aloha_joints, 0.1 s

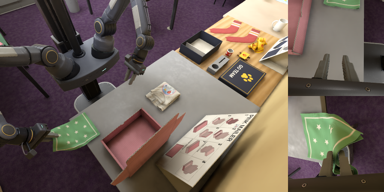R joints 62 36 43 88 -21 67 -17, 430 -396 107, 0 41 -91, 0 -91 -41, 11. L joints 4 29 16 103 7 47 -84, 451 58 177, 0 -54 -84, -100 0 0, 26. Torso joints 505. Base. Camera 889 -253 832, -39 39 -83, 69 73 2
[0.074, 0.501, 0.287, 1.797, 0.116, 0.825, -1.472, 0.23, 1.090, 0.621, 0.743, 1.536, -0.370, 1.174, -0.289, 0.10, 0.505, 0.000, 0.000, 0.000]

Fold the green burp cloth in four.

[0.133, 0.494, 0.315, 1.809, 0.164, 0.826, -1.539, 0.23, 1.077, 0.601, 0.735, 1.548, -0.387, 1.164, -0.271, 0.05, 0.505, 0.000, 0.000, 0.000]
